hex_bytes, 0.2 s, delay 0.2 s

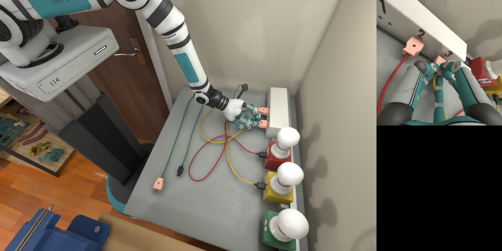R 202 587 460, 82 51 -26, -43 26 -86, 17, tips 0 -15 147, 14 -5 146, 8 12 146, -12 16 148, -18 -6 148. Camera 633, -12 78 62, 99 15 0

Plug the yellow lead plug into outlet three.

80480B790800800800DAC8007D28018307EF7FD8238287FC7E08287F47CE7F57F7
